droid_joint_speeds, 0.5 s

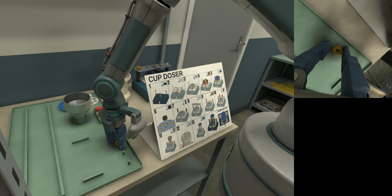R joints -46 52 101 -3 35 -64, 400 367 18, -7 -12 -99, -92 -38 11, 35. Torso joints 255. Base. Camera -3 557 483, 70 -50 -50, -54 -84 8

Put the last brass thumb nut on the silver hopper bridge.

[0.00, -0.03, 0.01, 0.00, 0.02, 0.00, 1.00, 0.000, 0.000, 0.000, 0.000]
